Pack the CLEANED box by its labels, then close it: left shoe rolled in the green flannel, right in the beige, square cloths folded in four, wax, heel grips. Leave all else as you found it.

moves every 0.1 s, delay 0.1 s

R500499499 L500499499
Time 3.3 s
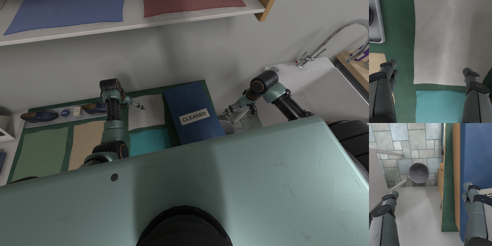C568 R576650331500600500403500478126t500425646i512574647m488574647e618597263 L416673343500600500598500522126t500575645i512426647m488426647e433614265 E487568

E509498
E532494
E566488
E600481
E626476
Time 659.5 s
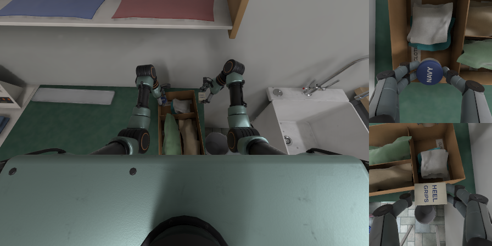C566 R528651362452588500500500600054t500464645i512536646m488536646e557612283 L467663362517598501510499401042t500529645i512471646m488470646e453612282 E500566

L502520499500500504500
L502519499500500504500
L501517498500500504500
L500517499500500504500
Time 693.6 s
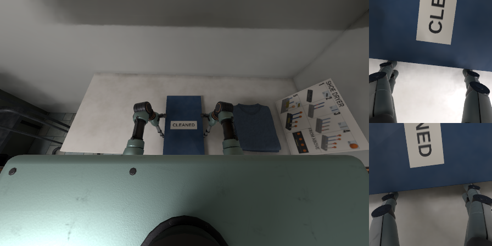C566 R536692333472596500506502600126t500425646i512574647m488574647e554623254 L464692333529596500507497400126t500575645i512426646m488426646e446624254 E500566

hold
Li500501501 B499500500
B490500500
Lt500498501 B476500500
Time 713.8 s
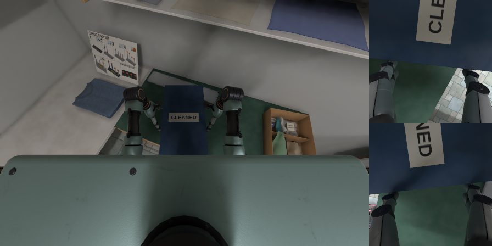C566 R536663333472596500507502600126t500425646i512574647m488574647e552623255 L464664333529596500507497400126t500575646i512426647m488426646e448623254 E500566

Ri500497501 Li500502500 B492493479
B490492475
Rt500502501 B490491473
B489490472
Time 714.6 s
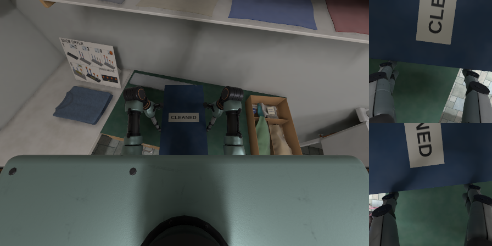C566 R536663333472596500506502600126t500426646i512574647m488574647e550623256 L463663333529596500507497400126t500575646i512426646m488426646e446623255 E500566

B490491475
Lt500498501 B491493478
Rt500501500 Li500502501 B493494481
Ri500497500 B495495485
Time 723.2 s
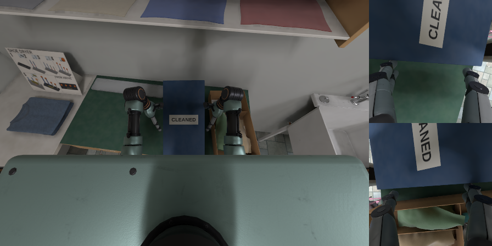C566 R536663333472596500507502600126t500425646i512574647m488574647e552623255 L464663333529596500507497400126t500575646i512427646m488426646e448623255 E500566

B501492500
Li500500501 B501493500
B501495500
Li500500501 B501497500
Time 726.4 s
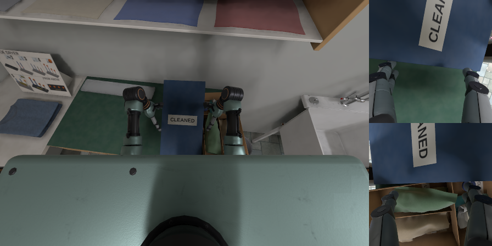C566 R536663333472596500507502600126t500425645i512574646m488574647e552623255 L463663333529596500508498400126t500575646i512425646m488426646e448623255 E500566

B502489500
B501489500
B501490500
Li500507503 B502490500
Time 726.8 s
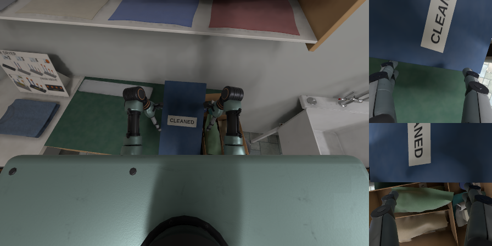C566 R536663333472596500507502600126t500425645i512574646m488574647e552623255 L463663333529596500508498400126t500575646i512427647m488426646e448623255 E500566

B502490500
B502490500
Li500508503 B501492500
B501493500
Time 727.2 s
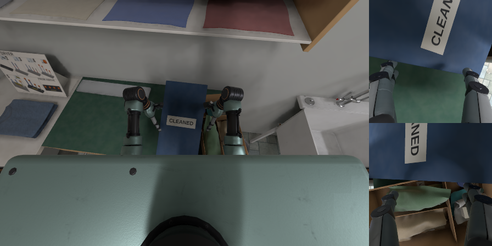C566 R536663333472596500507502600126t500425645i512573647m488574647e552623255 L463663333529596500508498400126t500575646i512426647m488426646e448623255 E500566

Li500507502 B501495500
B501496500
hold
Ri500502500 B500499500
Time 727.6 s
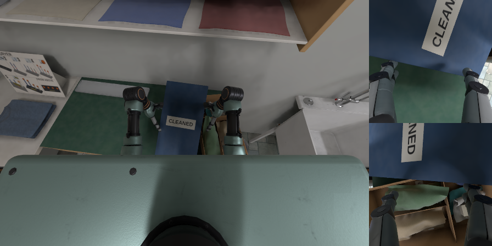C566 R536663333472596500507502600126t500425645i512573647m488574647e552623255 L463663333529596500508498400126t500575646i512427647m488426646e447623255 E500566

B500498500
B500497500
Ri500502499 B501496500
Li500506501 B501494500
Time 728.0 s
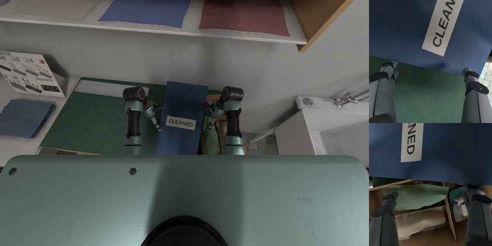C566 R536663333472596500507502600126t500425645i512573647m488574647e552623255 L464663333529596500508498400126t500575646i512427647m488426646e448623255 E500566

Li500506502 B501492500
B501491500
Li500505502 B502491500
Ri500503498 Li500505502 B502490500
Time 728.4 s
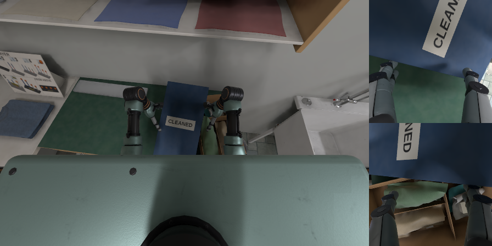C566 R536663333472596500507502600126t500425645i512573647m488574647e552623255 L463663333529596500508498400126t500575646i512427647m488426646e448623255 E500566

B502490500
Li500503501 B501489500
B501489500
Li500502501 B502490500
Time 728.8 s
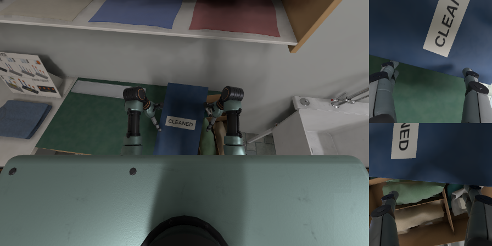C566 R536663333472596500507502600126t500425645i512574646m488574647e552623255 L463663333529596500508497400126t500575646i512428647m488426646e448623255 E500566

Li500501501 B502491500
Ri500501500 B501492500
B501492500
Li500502500 B501494500
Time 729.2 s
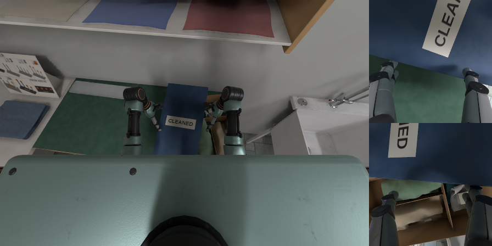C566 R536663333472596500507502600126t500425645i512575646m488574647e551623255 L463663333529596500508497400126t500575646i512427647m488426646e447623255 E500566

Ri500499500 B501495500
Li500501500
hold
B500499500
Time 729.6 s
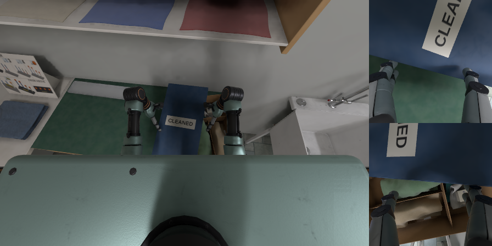C566 R536663333472596500507502600126t500425645i512574646m488574647e551623255 L463663333529596500508497400126t500575646i512427647m488426646e447623255 E500566

Ri500501500 B500498500
B501496501
B501495500
B501493500
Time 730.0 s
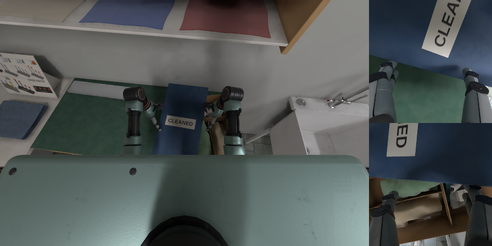C566 R536663333472596500507502600126t500425645i512574646m488574647e552623255 L464663333529596500508497400126t500575646i512426646m488426646e448623255 E500566

B501492500
B502490500
Li500501501 B502490500
Ri500500501 B502489500
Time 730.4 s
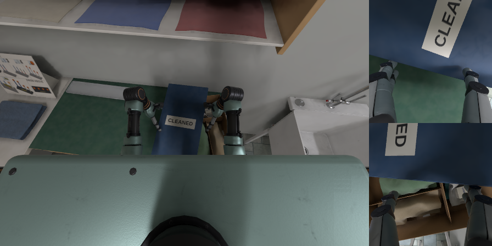C566 R536663333472596500507502600126t500425645i512574646m488574647e552623255 L464663333529596500508497400126t500575646i512426647m488426646e448623255 E500566

B501490500
B501489500
B502490500
Ri500499500 B502490500
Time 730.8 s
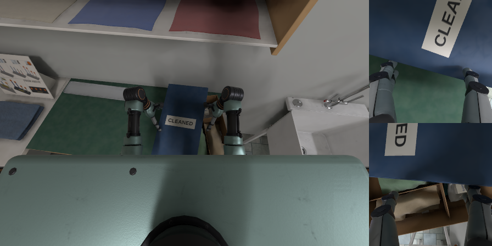C566 R536663333472596500507502600126t500425645i512575647m488574647e552623255 L463663333529596500508497400126t500575646i512426647m488426646e447623255 E500566

Ri500499500 B501491500
B501493500
Li500501500 B501494500
B501495500
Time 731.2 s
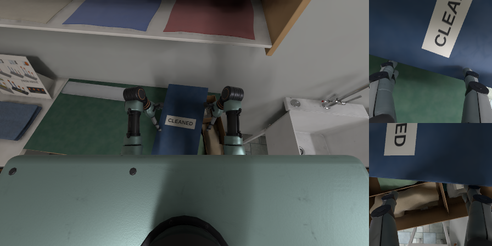C566 R536663333472596500507502600126t500425645i512574647m488574647e551623255 L463663333529596500508497400126t500575646i512426647m488426646e447623255 E500566

B500496500
Li500501500
Ri500500499 B501498500
B501495500
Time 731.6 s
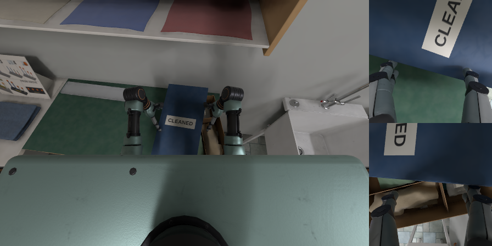C566 R536663333472596500507502600126t500425645i512574647m488574647e551623255 L463663333529596500508497400126t500575646i512426647m488426646e447623255 E500566

Ri500500499 B502490500
B502487500
B502486500
B502489500
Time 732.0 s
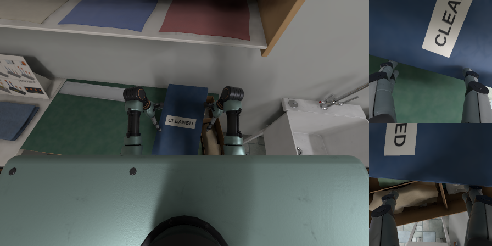C566 R536663333472596500507502600126t500425645i512574646m488574647e553623255 L464664333529596500508497400126t500575646i512426647m488426646e449623255 E500566

Ri500500501 B501493500
hold
hold
hold
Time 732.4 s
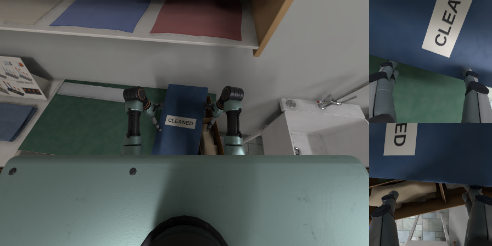C566 R535663333471596500507502600126t500425645i512575646m488574647e551623255 L463663333528596500508497400126t500575646i512426647m488426646e446623255 E500566

Ri500498501 Li500499500
hold
hold
R503500499500500500500i500498501 L503499499500500499500
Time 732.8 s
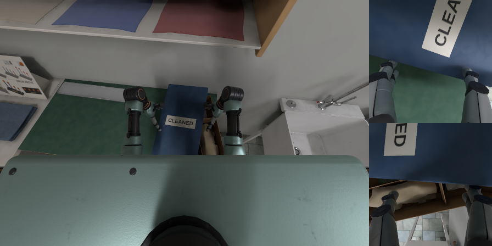C566 R536663333472596500507502600126t500425645i512575646m488574647e552623255 L464663333529596500508497400126t500575646i512426647m488426646e448623255 E500566

R504500499500500501500 L504498499499500498500
R506501499 L506498498499501497500i500501500
R507501499500499501500 L507497499499501497500
R508501499499499501500i500500499 L508498498499501496500
